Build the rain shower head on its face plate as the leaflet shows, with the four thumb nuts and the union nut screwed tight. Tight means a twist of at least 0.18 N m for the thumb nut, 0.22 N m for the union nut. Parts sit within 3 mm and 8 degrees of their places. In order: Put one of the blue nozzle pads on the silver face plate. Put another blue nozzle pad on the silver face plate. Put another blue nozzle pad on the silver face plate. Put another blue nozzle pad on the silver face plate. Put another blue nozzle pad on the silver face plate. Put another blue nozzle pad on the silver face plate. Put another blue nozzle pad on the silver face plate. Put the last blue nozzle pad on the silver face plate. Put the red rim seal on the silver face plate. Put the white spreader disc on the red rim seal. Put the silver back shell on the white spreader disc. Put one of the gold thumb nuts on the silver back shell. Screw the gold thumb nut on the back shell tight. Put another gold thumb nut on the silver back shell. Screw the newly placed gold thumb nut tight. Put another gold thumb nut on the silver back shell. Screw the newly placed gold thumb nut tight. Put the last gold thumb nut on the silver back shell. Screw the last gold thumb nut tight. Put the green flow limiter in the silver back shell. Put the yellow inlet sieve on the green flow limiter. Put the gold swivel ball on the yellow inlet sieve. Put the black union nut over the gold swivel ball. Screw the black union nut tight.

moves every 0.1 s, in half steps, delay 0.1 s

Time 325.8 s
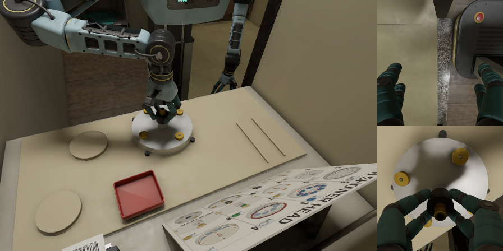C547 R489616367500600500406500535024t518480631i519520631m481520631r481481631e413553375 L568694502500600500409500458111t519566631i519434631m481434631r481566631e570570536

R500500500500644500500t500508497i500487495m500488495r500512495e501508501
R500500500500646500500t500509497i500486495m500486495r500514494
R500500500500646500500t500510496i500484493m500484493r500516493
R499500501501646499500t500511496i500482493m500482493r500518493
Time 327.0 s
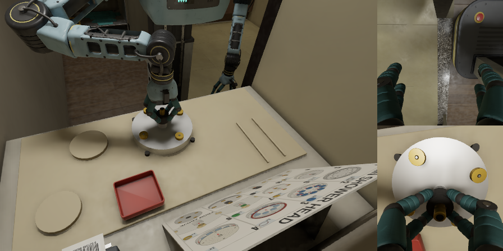C547 R489616367500600500598500521018t519482630i519517630m481517630r481483630e413559377 L568694502500600500409500458111t519566631i519434631m481434631r481566631e570570536

R499498501500648500500e500508503
R499498501500646500500
R499498501500646500500
R499498501500646500500
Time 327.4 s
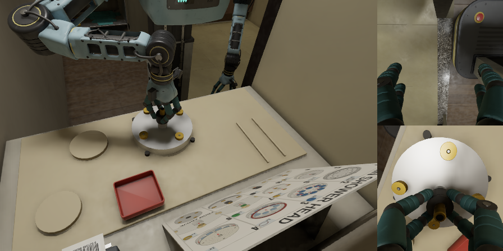C547 R489616367500600500578500438018t519483630i519517630m481517630r481483630e413561377 L568694502500600500409500458111t519566631i519434631m481434631r481566631e570571537

R499498501500648500500
R500498503500646500500
R500498503499646499500
R500498503499646499500e499510507
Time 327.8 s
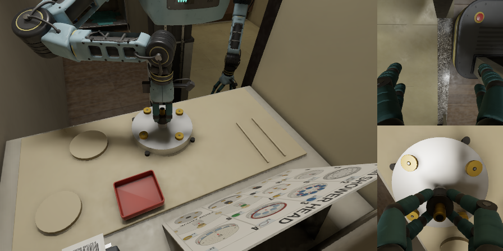C547 R489616367500600500501500400018t519483630i519517630m481517630r481483630e413563379 L568694502500600500409500458111t519566631i519434631m481434631r481566631e570570537

R500498500500648500500
R500498500500648500500
R500498500500638500500
R500498500500598500500
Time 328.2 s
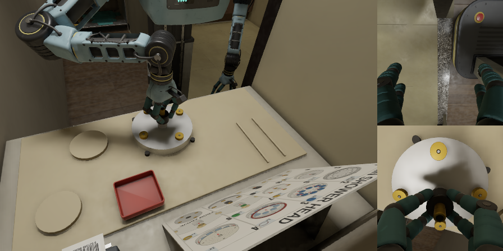C547 R488616367500600500424500436018t519482630i519517630m481516630r481483630e413566380 L568694502500600500409500458111t519566631i519434631m481434631r481566631e570570536

hold
hold
hold
R500498500
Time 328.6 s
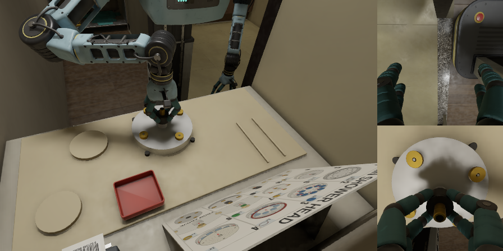C547 R489616367500600500404500473018t519483630i519517630m481516630r481483630e414568381 L568694502500600500409500458111t519566631i519434631m481434631r481566631e570570536

Rt499509497i501484494m501484494r501515494
Rt500504499i500493498m500493498r500506498
R500496500500498500500t500499500i500501500m500501500r500499500
R500496500500462500500t500497500i500503500m500503500r500497500
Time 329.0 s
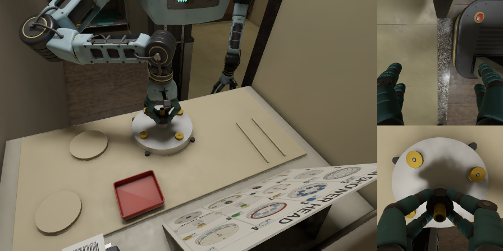C547 R489616367500600500404500473019t519482630i519517630m481517630r481483630e414568381 L568694502500600500409500458111t519566631i519434631m481434631r481566631e570570536

R500496500500414500500t500496500i500503500m500503500r500497500
R500498500500374500500
R500500500500358500500t500499500m500501500
R499500501500354500500e495478490
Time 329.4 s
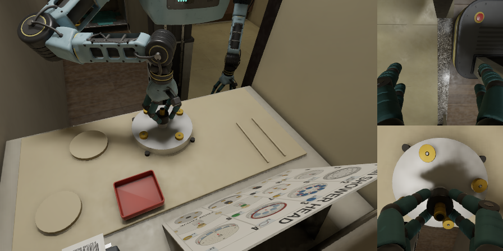C547 R489616367500600500422500437027t519478630i519521630m481520631r481479630e414566380 L568694502500600500409500458111t519566631i519434631m481434631r481566631e570570536

R499500501500354500500
R499500501500354500500
R499500501500354500500i500501500m500501500
R500498500500354500500t500499500i500502500m500502500r500499500
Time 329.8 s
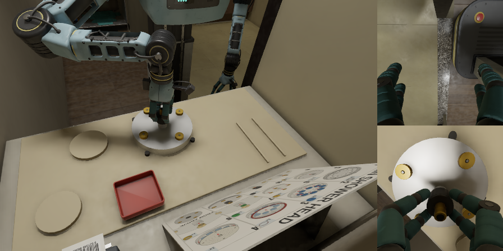C547 R489616367500600500499500400027t519478630i519521630m481521631r481479630e413563379 L568694502500600500409500458111t519566631i519434631m481434631r481566631e570570536

R501498501500354500500m500502500
R500498500500354500500m500502500r500498500
R500500500500352500500t499499500i500501500m500502500
R500500500500352500500t499499501r500498501e500482492
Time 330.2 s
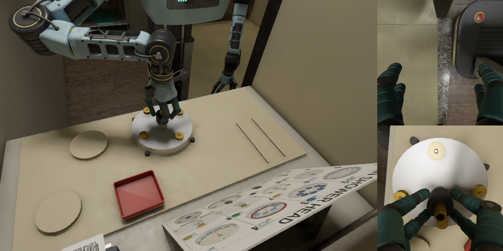C547 R489616367500600500576500435029t519477630i519523631m481523631r481478630e413561378 L568694502500600500409500458111t519566631i519434631m481434631r481566631e570570536

R499500501500354500500
R499500501499354501500t500499501i500501501
R500498500499354501500
R501500501499354501500i500501500
